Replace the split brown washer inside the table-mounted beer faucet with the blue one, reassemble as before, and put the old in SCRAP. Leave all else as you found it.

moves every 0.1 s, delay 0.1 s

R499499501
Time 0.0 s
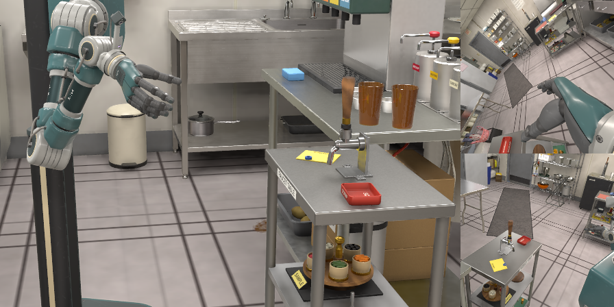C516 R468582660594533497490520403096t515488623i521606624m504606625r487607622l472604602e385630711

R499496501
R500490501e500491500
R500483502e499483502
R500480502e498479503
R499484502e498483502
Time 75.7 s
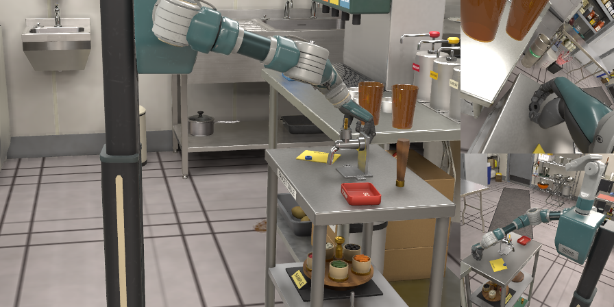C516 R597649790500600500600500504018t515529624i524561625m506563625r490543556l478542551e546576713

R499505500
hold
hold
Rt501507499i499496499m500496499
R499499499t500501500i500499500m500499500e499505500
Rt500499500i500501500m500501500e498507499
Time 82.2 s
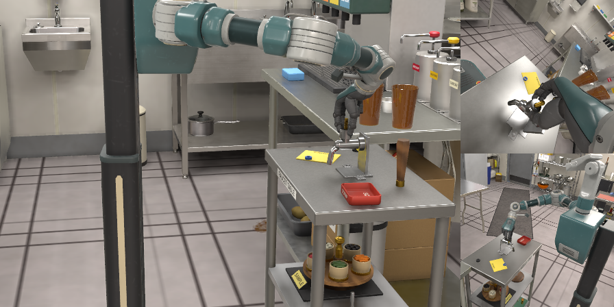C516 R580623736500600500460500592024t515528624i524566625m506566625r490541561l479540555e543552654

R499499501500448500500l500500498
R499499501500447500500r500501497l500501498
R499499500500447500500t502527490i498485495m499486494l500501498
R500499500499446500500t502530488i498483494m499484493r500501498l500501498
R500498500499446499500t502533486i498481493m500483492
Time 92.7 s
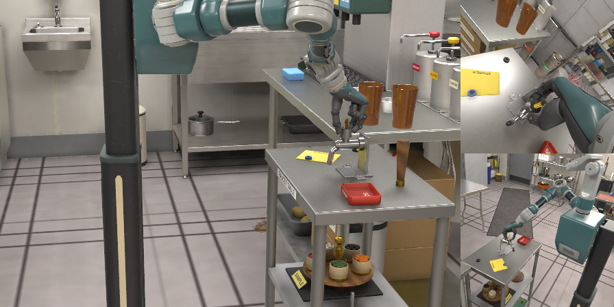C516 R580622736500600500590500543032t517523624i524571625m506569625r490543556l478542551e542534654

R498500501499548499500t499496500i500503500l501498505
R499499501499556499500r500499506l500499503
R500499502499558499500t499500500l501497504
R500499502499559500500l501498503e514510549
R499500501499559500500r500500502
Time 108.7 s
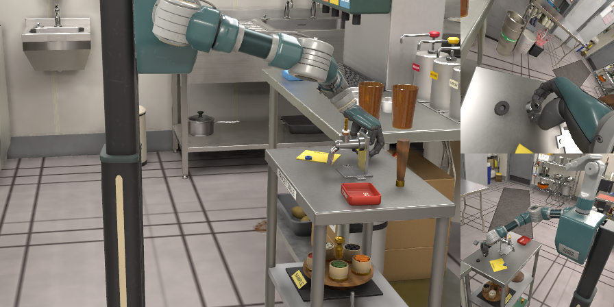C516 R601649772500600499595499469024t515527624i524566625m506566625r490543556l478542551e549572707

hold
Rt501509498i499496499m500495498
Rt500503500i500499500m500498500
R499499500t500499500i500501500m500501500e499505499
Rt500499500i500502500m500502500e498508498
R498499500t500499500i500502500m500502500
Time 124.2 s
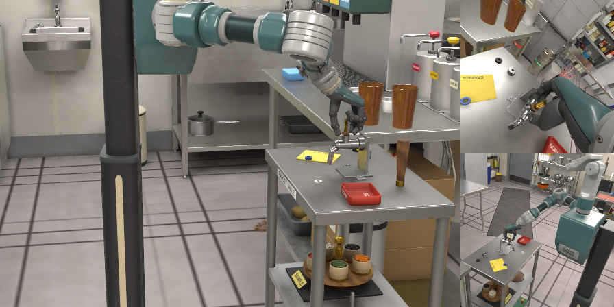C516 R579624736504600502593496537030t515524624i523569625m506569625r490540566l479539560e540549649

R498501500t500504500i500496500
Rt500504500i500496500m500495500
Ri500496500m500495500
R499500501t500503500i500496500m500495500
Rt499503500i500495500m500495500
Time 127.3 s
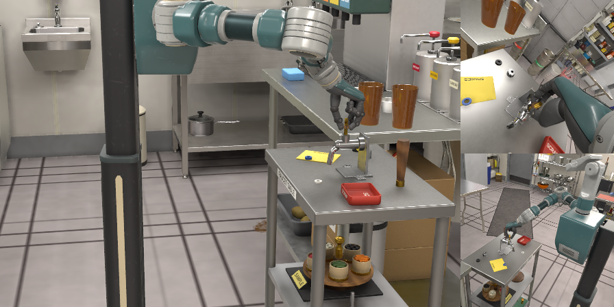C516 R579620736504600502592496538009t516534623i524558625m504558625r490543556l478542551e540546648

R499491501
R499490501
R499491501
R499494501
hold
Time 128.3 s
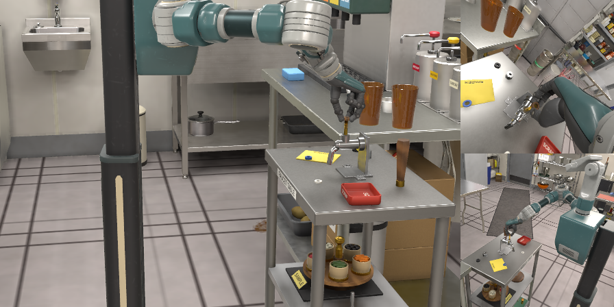C516 R579613736504600502592496538009t516535623i524559625m504558625r490543556l478542551e539542647

R500489489t500525489i497485494m502486492
R501496479
R503499465500503500500t499518493i497489496m501489495
R503502454500507500500t500517494i497491497m499489496
R503503449500512500500m498489495
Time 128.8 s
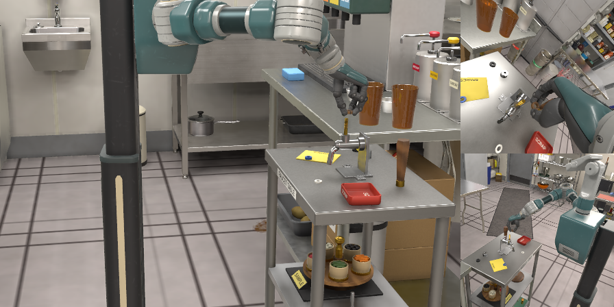C516 R580609725504600502593495535010t513534623i524557625m507560625r490543556l478542551e530540636

R504503449499517500500t503518494m499488495
R505504449499523500500e476502477
R504506450499527500500
R504514454499528500500t504522492i497490496m499487494
R503526460499526500500t504525490i497489495m499486492
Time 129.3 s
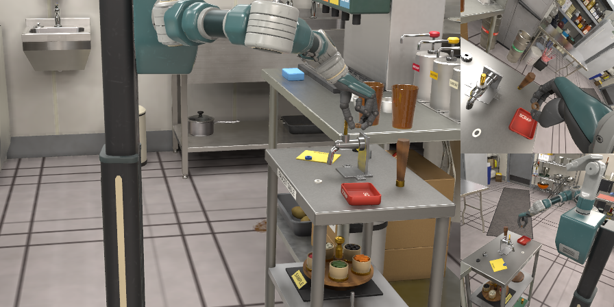C516 R581611697504600500600496499010t513534623i524557625m506560625r490543556l478542551e518542625

R503539474500521500500t505527489i497487495m499484492
R501547487500515499500t504520492i498491496m500488494
R500551497499509499500
R499548501499504500500t502518493m501489495e513519512
R498537502
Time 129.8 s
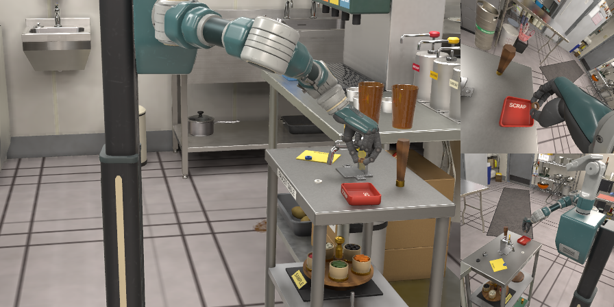C516 R582631687505600499595495471010t515534623i524559625m505559625r490543556l478542551e520551627

R498524501t501520493i497489496
R498512501t501519494i498490497m500490496
R499505501t501519493
Rm500490495
hold
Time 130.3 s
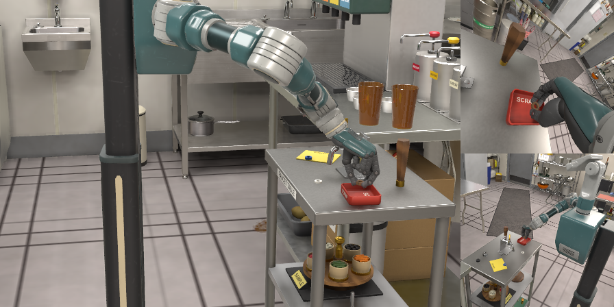C516 R582643687504600498595496470010t515534624i524558625m506559625r490543556l478542551e523556630

hold
hold
hold
R500498500
hold
R499499501
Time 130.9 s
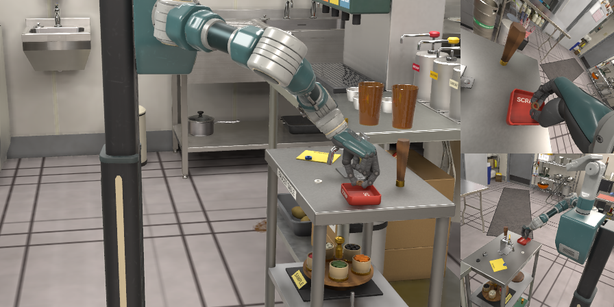C516 R582643687504600498595496470010t515534624i524558625m507559625r490543556l478542551e523556630

hold
hold
R499507502
R500515502
R500518502
R500515502
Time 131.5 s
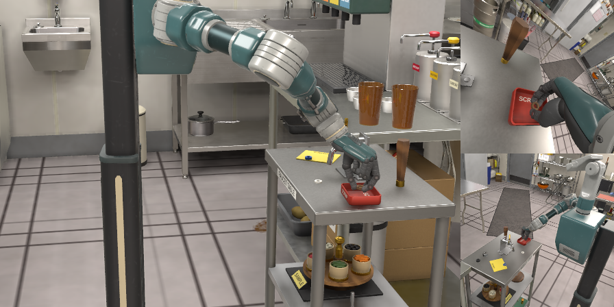C516 R582647687504600498595496470010t515534624i524558625m507559625r490543556l478542551e524558631

R500508502501501499500
R499503502
R499500501500500500500
R499499501
hold
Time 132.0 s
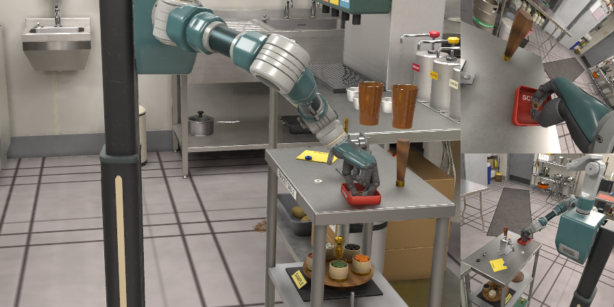C516 R582650688504600499595496469010t515534624i524558625m507559625r490543556l478542551e525560632

Rt501514495i498492497m499492496
Rt500505499i499497499m500497499
R499498501t500499500i500501500m500501500
Rt500499500i500502500
R499496500t500499500i500502500m500502500
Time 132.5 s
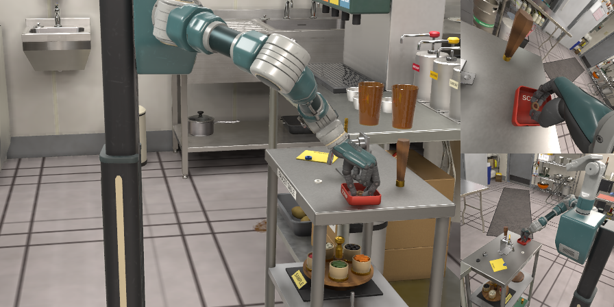C516 R583650688504600499595496469013t515532624i525560625m506560625r490543556l478542551e525560632

R498487500t500499500i500502500m500502500
R498477501t500495500i500507500m500506500r500499501l500499501
R498470503t500492500i500508500m500509500r500497503
R498469506t500494500i499507500m500506500r500498506l501498505
R495476513i499503500r500499504l501499504
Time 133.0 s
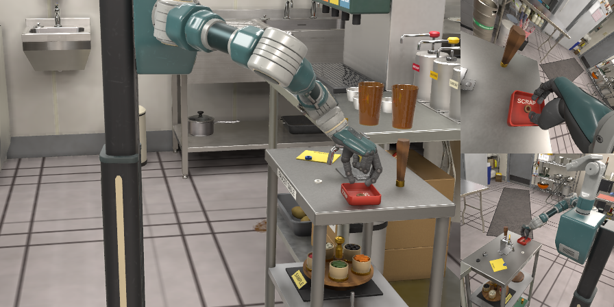C516 R582639689504600499595496469029t515525624i524568625m506569625r490540559l478540552e523555630

R493486518r500500503e509493508
R494494515r500500502l500501503e508498508
Rr500500502l500500503e503499503
Rr500500502
Rr500500502
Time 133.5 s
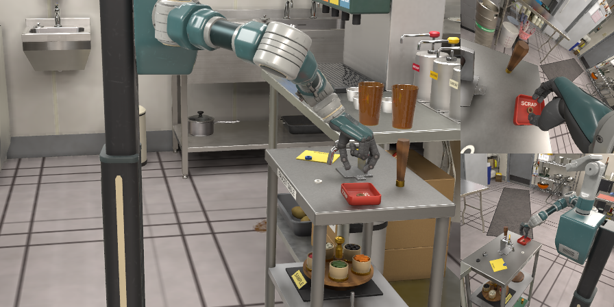C516 R581635694504600499595496469030t515524624i524569625m506569625r490540563l478540558e526553632

Rr500500502l500500501
Rr500500502
Rt500499501i500502501
Rt500492502i499511502m499491494
Rt500479502i496524502m499478478
Rt500470499i493530498m499477463l501499501
Rt501472497i496525496m499486461
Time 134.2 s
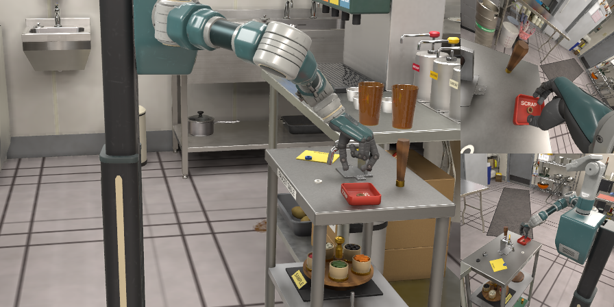C516 R581635694504600499595496469044t515511626i522586628m507553611r490540566l478540559e526553632

Rm500494471
Ri498506498m501498489
Ri497501499m501499494
hold
R497499503t499507501i498492501
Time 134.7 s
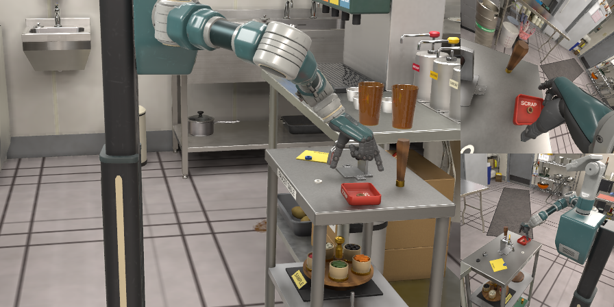C516 R581635694504600499595496469071t516488623i517605624m506543577r490540566l479539560e526553632

R491494510t499513501i499487501
R483488520t500515500i500483496
R475482529501500500500t500512495i500486490
R470480535502500500500t500511489i501487483
R469480538503500500500t501511484i501489487
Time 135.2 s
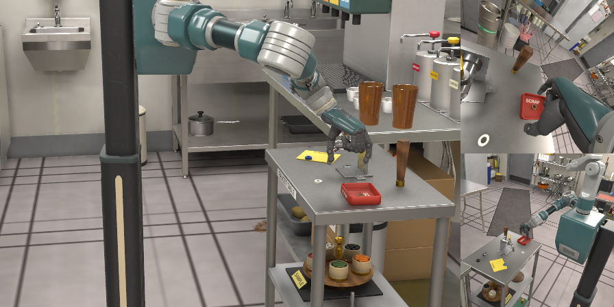C516 R575631701504600500595496469046t515504623i515586620m506544575r490540566l479539560e529553635

R470482540503500500500t501509487i501489493
R473485543503500500500t501511492i501491499
R476488546504500500500t501510497i501495500
R481493549504500500500t500503499i501496499m500500499e523506543
R484497551504500500500t501514495i503484493m500500497r500500498l500500498e522506546
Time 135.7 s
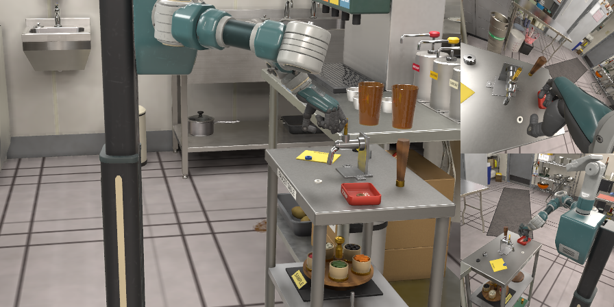C516 R561622726505600507595497469020t517522607i517570608m506544575r490540566l479539560e543555653

R488500552504500500500t500501500i500499500m499500500r500500501l499500500e518511547
R490503552505499500500m500500501r500500501l500500501e513513547
R491508551504499500500t500496502i498509503r500500501l500500501e510514547
R493514549504500500500e506518544
R496526542
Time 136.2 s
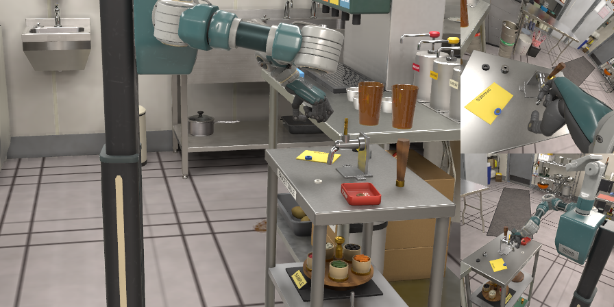C516 R557623750505599513595499469017t517524607i517568607m506544574r490540566l479539560e550560674

R499538532502500500500
R502546521
R504546512502500499500
R503538507
R502527504
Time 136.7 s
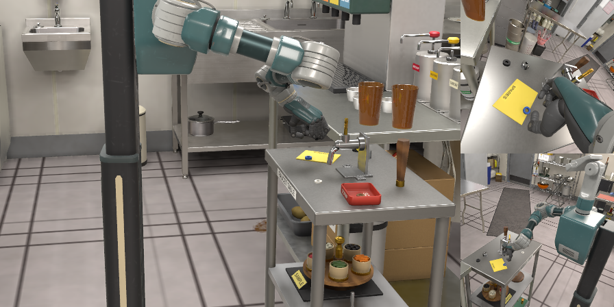C516 R559644766506598517595500469017t517525607i517570607m506544574r490540566l479539560e549575689

R501514503500500500500
R500506501
R499501501
hold
hold
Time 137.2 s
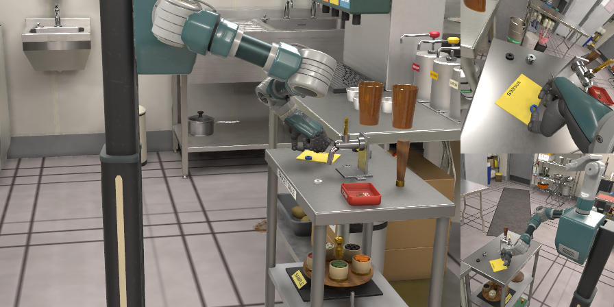C516 R559650767505598517595500469017t517525607i517570607m506544574r490540566l479539560e548577690

hold
R499501500
R498503500
R497505501
R497506502
R498506501
R499506500
